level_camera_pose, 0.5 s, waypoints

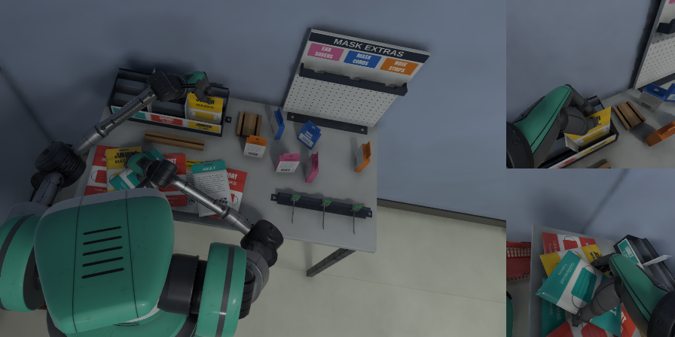R -202 1207 482, -5 100 -1, -70 -3 72, 96, tips 15 -15 122, 21 106 124, 4 106 125, -13 105 121, -28 99 105. L 0 1070 703, 46 88 -8, -20 2 -98, 0, tips 15 -37 125, 21 -51 126, 5 -51 124, -13 -49 122, -28 -49 109. Base. Camera 2043, 12 91 40, 99 -13 0
R449802370495600499430497572096t500500500i500500500m500500500r500500500l500500500 L500768426546588492480502402000t500500500i500500500m500500500r500500500l500500500 B500500500

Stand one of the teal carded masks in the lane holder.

R449789374503599512426494567091t500526505i500490503m500492502r500496501l500501500 L500765426546589493480502402016t500510499i500487501m500489501r500487500l499487500 B500501500
